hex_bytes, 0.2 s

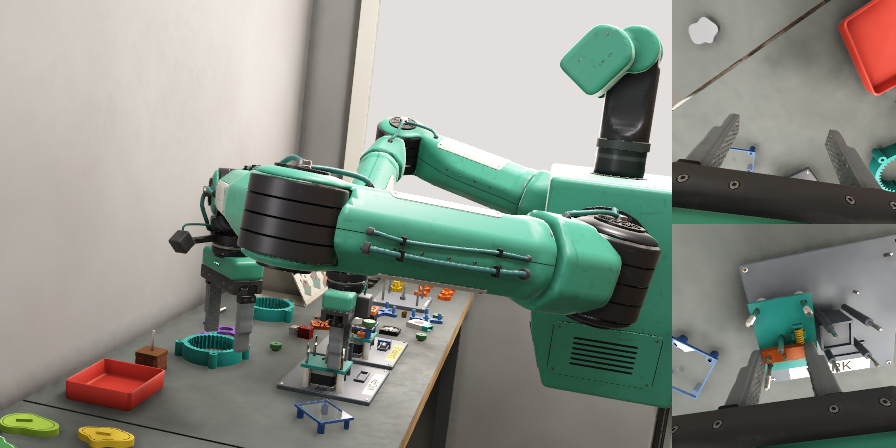R 49 434 1341, 0 100 0, 25 0 97, 42. L -125 365 1190, 0 100 0, -54 0 84, 90. Base. Camera 493, 2 15 99, 99 -10 0

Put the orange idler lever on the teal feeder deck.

80080080080080080087D8008008008008008002E9800800800
